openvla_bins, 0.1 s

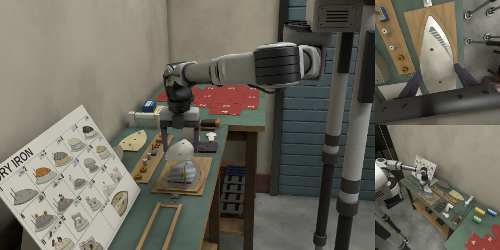R -20 68 1199, 3 94 35, 99 2 -13, 81. Base. Camera 1399, -3 -93 -36

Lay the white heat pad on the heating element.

128 135 133 128 128 128 181 128 128 128
